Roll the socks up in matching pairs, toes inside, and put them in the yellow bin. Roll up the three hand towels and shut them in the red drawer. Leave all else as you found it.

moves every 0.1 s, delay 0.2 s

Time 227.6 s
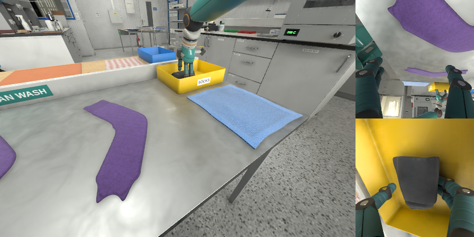C538 R507551406487592537531539414080t500452645i512548647m488550647e547476321 L415537250549582530448500585126t500575645i512426647m488426647e391434182 E468538

R501500499499500499500m500499500
hold
hold
hold
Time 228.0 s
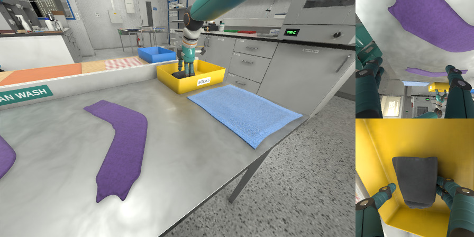C538 R507551406487592536531538413079t500452645i512547647m488548647e546476321 L415537250549582530448500585126t500575645i512426647m488426647e391434182 E468538

R500495499
R501488497
R502481496
R502478494e515474504
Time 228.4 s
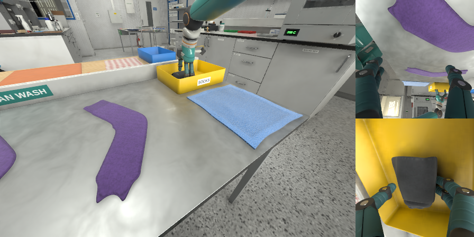C538 R507550405488593535532538413079t500452645i512547647m488548647e547475321 L415537250549582530448500585126t500575645i512426647m488426647e391434182 E468538

R503477493e516472503
R503477492501500501500e517473502
R502478491e518474500
R502476490502500501500e517475499
